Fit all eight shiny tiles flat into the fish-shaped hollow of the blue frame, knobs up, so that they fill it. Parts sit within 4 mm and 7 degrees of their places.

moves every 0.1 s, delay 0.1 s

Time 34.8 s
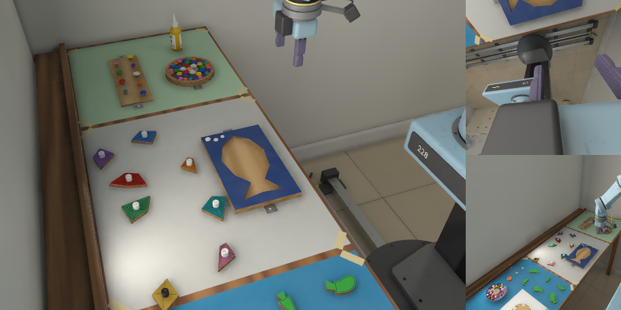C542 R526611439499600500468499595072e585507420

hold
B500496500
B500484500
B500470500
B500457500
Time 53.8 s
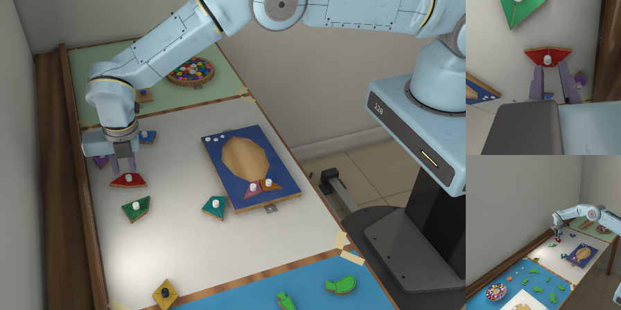C542 R441663422500600500401500484022e514581441

R500501500
hold
hold
R501503501
R502506502
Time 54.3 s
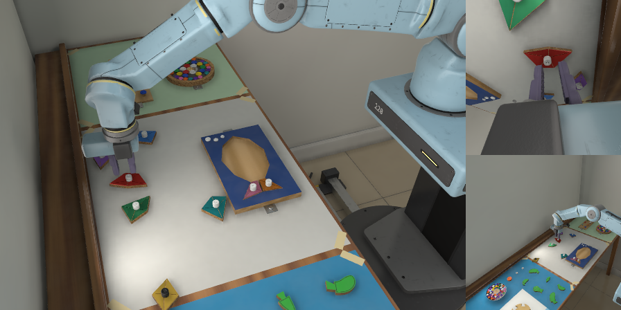C542 R442664423500600500401500484022e514581441

R501509501
R500510500
R500509500
R500506500
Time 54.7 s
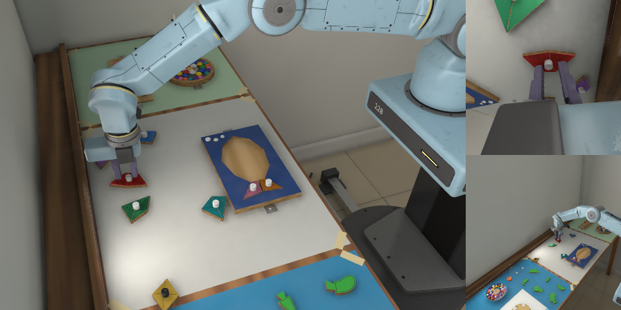C542 R442668423500600500401500484022e513583442

R500503500
hold
hold
hold
R500499500500500500488
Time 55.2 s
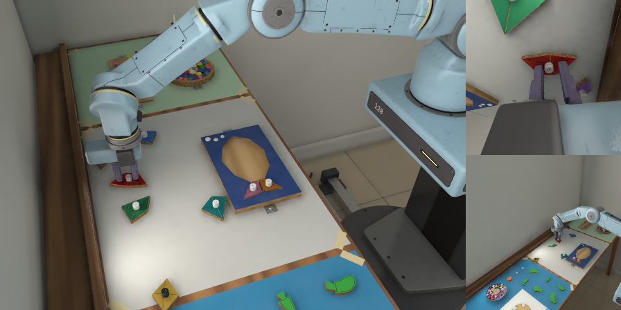C542 R442669423500600500401500484022e513584442

hold
hold
hold
R500497500
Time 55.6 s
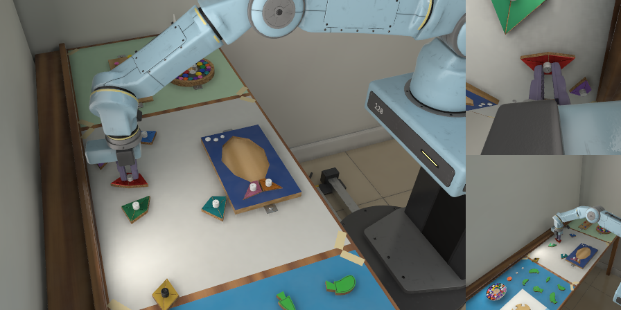C542 R442668423500600500401500484012e513584442

R500490500500500500497
R502484500500503500500
R506482500500507500500
R511483500500514500500
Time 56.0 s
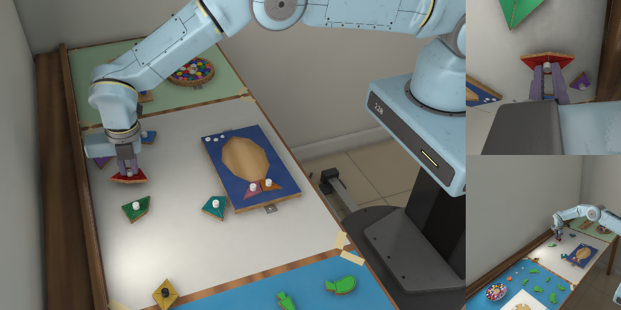C542 R443663423500600500401500489012e514578442

R518486500500522500500
R524491500500529500500e512466491
R528496500501535499500e513469490
R530499500501538499500e513472489
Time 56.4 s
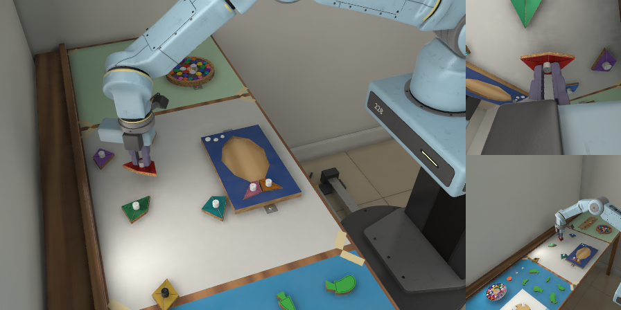C542 R453658423500600500405500531012e519564439

R531500502500538500500e514473488
R531500501500538500500
R531500501501539499500
R531500500501539499500
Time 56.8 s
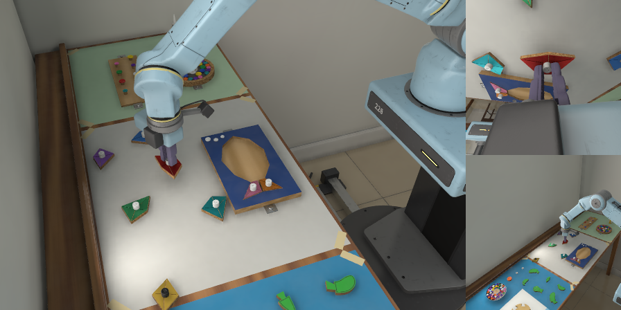C542 R466659423500600500438500579012e526553433

R530499500501538500500
R531500501500538500500
R531500501500538499500
R531500501500538499500
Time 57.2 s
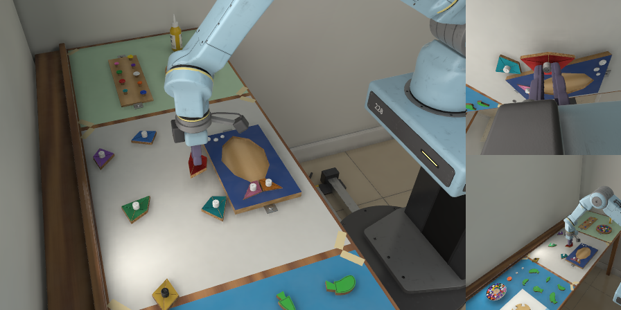C542 R482658424500600500499500600012e532545427

R530500500501538499500
R530500501501538499500
R531500500501539500500
R529499501500536500500
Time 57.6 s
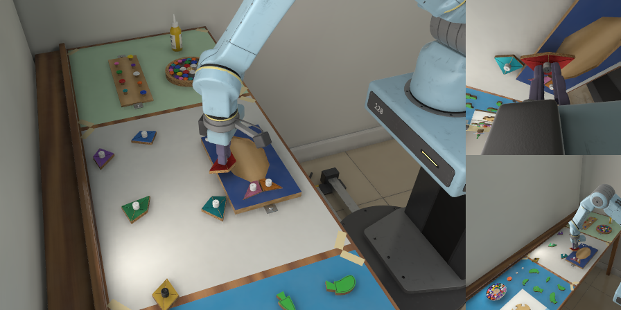C542 R493658424500600500549500587012e539540419

R526500501500532500500
R521501501500526500500
R517502500500520499500
R511505500500514499500
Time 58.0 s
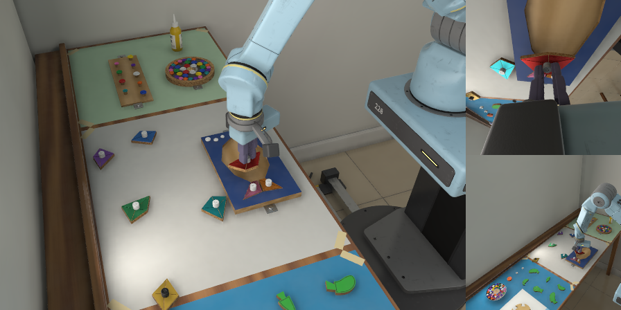C542 R503659424500600500580500561012e544538416

R506508500501508500500
R503508500500503500500
R501507500
R500506501
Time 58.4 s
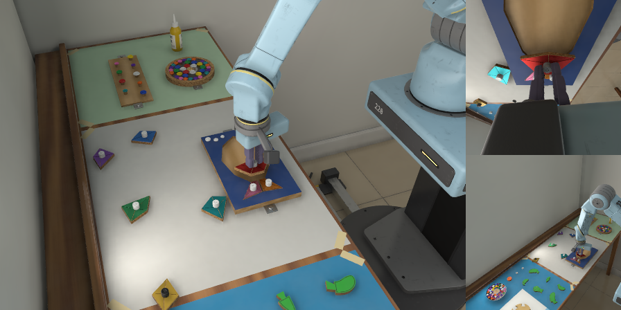C542 R505662424500600500584500554012e542540415

R500505500
R500503499
hold
hold
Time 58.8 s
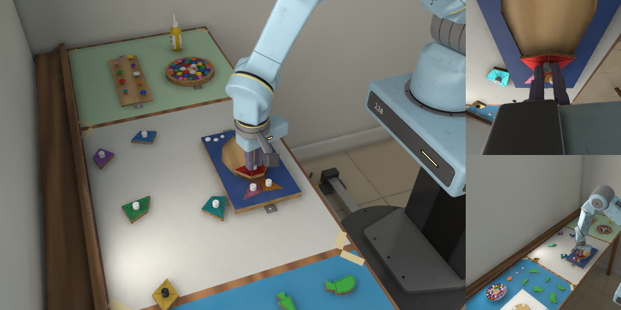C542 R505664424500600500584500554012e542541415

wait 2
R500501501
R500502501
R500503501
R500504500
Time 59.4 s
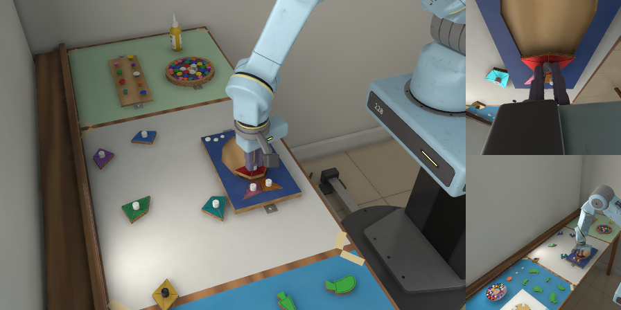C542 R505664424500600500584500554012e541541416

R500505499
R501504497
R501504497500501500500
R500503499
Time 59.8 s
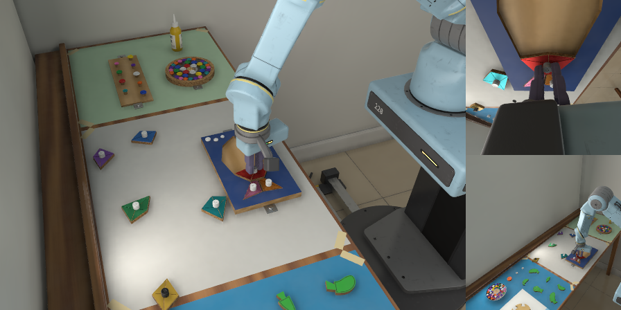C542 R505666423500600500584500554012e540542415

R500502500
hold
hold
R500501500500500500510
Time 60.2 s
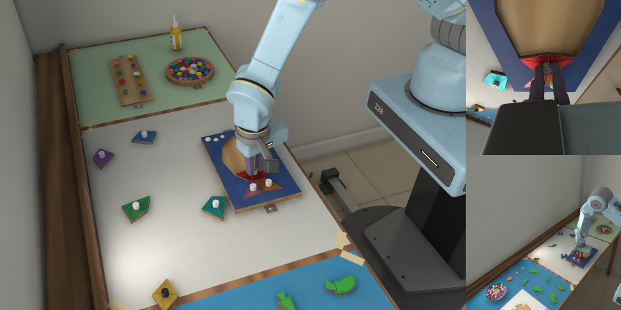C542 R505667423500600500584500554012e540543415

hold
hold
hold
hold
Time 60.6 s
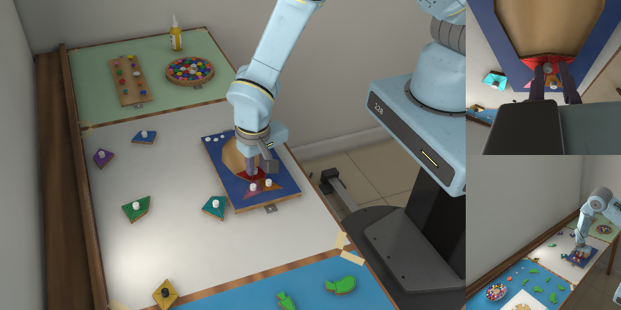C542 R505667423500600500584500554022e540543415

R499495500
R499487499
R495484500501497500500
R489486503501493500500
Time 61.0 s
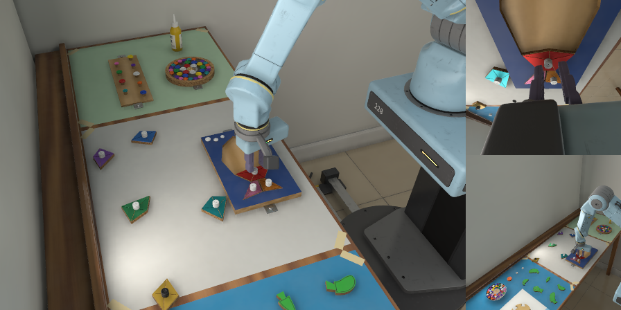C542 R504662423500600500583500555022e542540414

R479490505501488501500
R468493508502483502500
R457496509503477503500
R450499510502472503500
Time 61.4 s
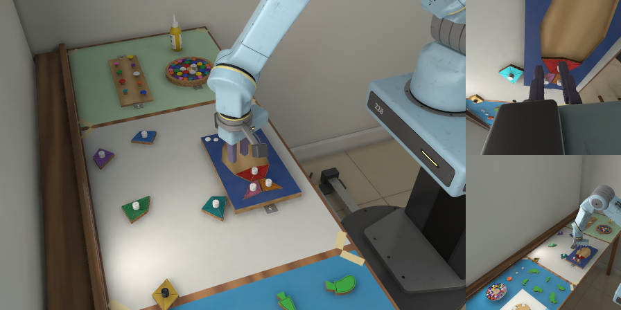C542 R491659426497600503567500575022e539542417

R446500511502470504500
R444500511502470505500
R444500510501470505500
R444500510501469505500
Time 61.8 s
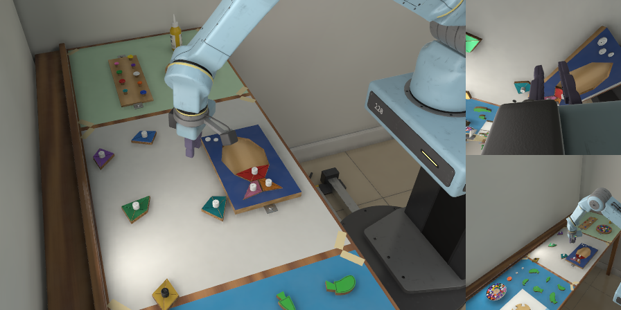C542 R467659431490599503526500596022e529551426

R445501510500469505500
R445501509499470505500
R447500510499472505500
R451500508498473505500
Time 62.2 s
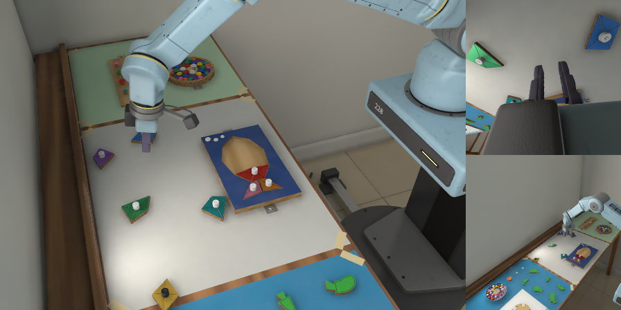C542 R443659436483599497481499598022e519563439

R456500507498476505500
R463502506498480504500
R469503504498483503500
R477506504498487502500
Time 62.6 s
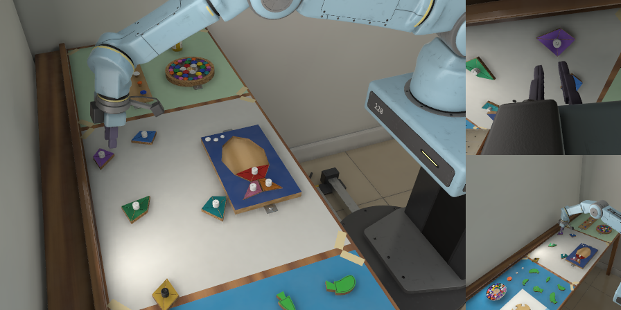C542 R426659439480597489451500587022e513582449

R484509503499492501500
R492508501499496501500
R497506499
R499503499
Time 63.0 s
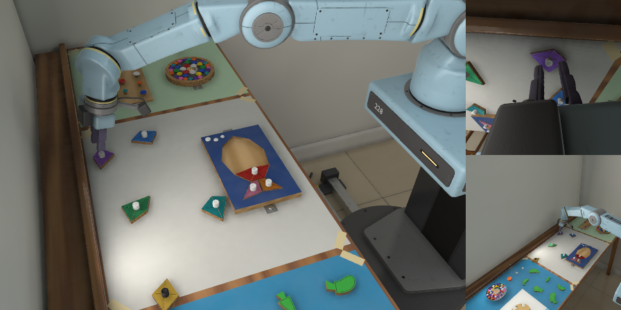C542 R422662439480597486444500583022e511593451

hold
R500500500
hold
hold
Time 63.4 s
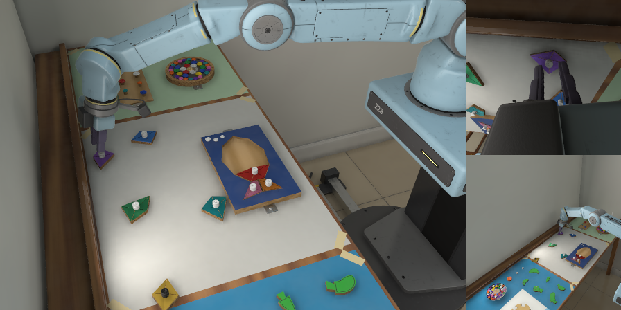C542 R422663439480597486444500583022e511594451

R501502500
R503505501
R503508501
R501510501
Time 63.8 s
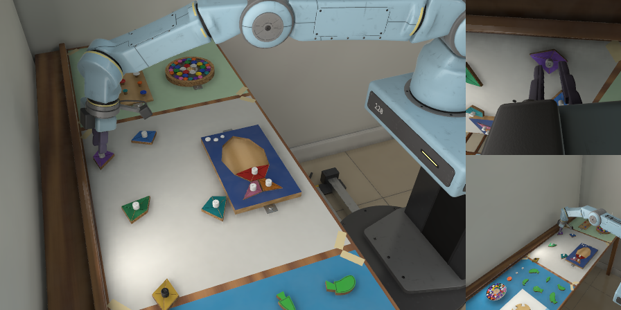C542 R423665440480597486444500583022e511593451

R500510501
R500506500
R500503500
hold
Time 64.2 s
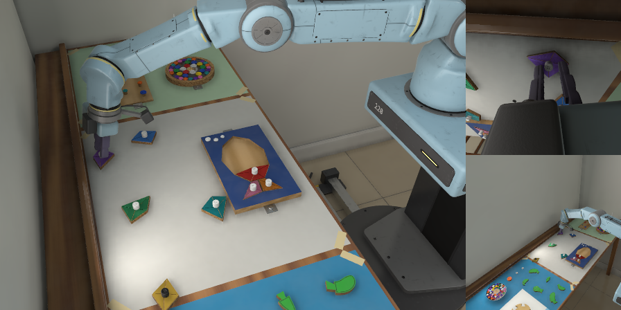C542 R423668440480597486444500583022e511595451

hold
hold
R500500500500500500488
hold
hold
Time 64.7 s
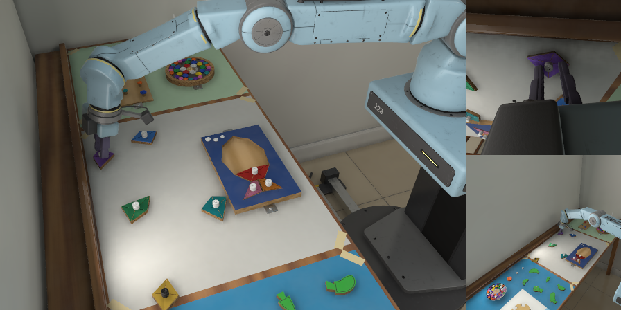C542 R423668440480597486444500583013e511595451

hold
R500498500
R500492500
R502485500500501500497
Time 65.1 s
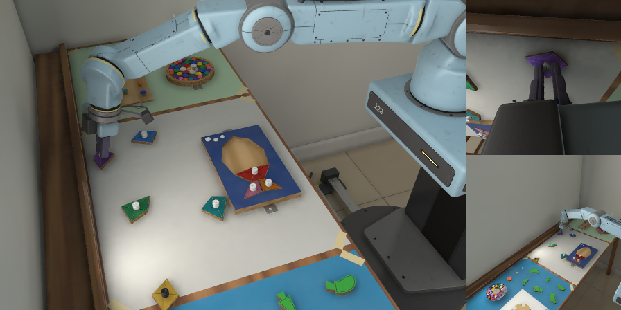C542 R423666440480597486444500583012e511594451

R507481499500505500500
R513482497501511500500
R520486497501517500500
R525490497500522500500e512455482
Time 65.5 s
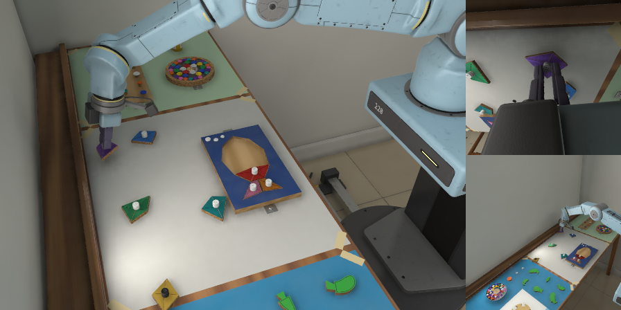C542 R428659439478597490458500591012e514577448

R531494497500527500500e516458474
R537498495501532499500
R542500495501536499500
R544500495500537499500
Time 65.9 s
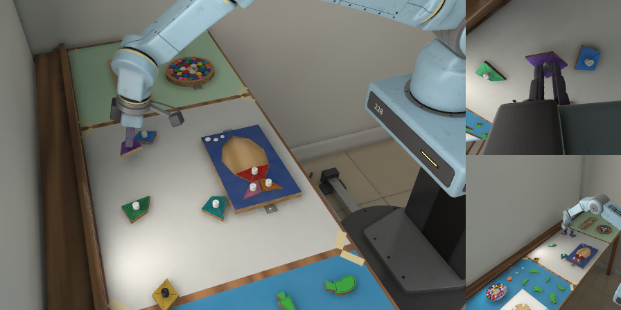C542 R444658437476597501504500600012e522560435

R545501495500538499500
R546501495501539499500
R546500494501539499500
R547500494501539499500
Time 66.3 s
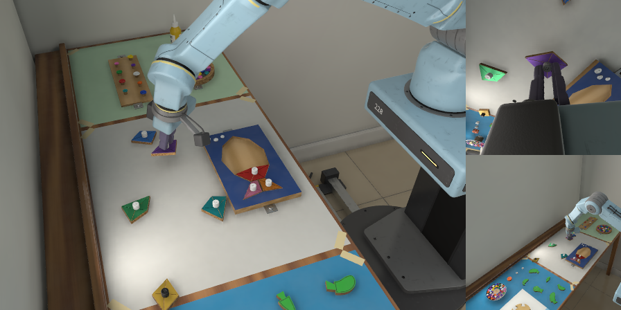C542 R464657435480597514559500581012e532553417

R545501494501538499500
R546501493501538499500
R544501493501536499500
R538500494500532500500
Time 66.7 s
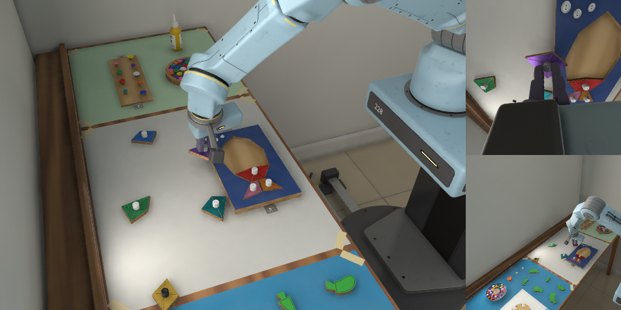C542 R486657432492597523595500530012e544552400

R530502495500526500500
R523503496500519499500
R516506497500513499500
R510508499500508499500
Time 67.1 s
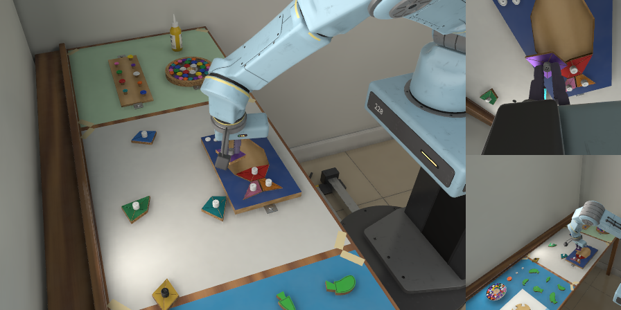C542 R494659431499597524600500505012e549553394

R504509499
R501508500
R500506500500500500500
R500505500
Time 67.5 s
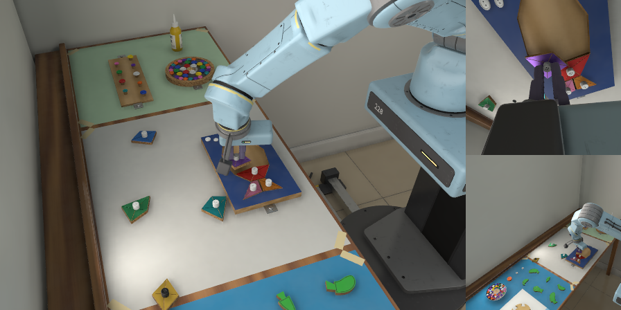C542 R495662430500597524600500502012e548555393

hold
R500501500
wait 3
R500501500
R500503500
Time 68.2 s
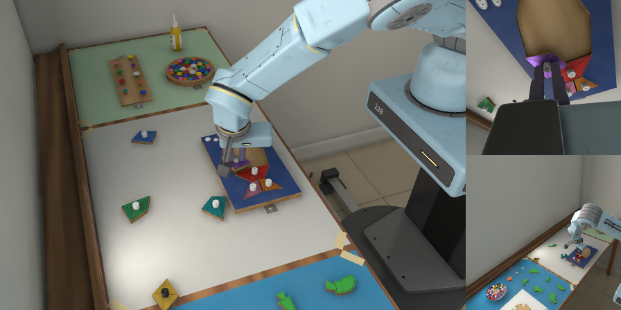C542 R495663430500597524600500502012e548556393

R501504500
R501504499
R500505498
R500505498
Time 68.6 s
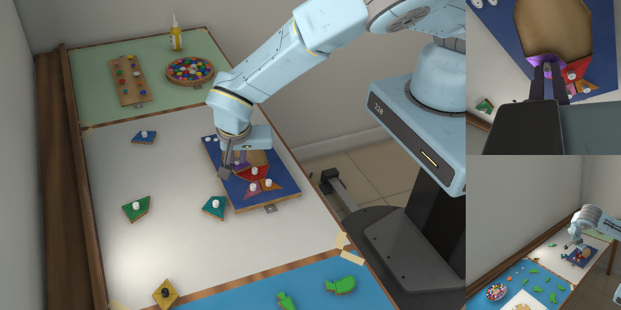C542 R496665430500597524600500502012e547557393

R500504499
R500503500
hold
hold
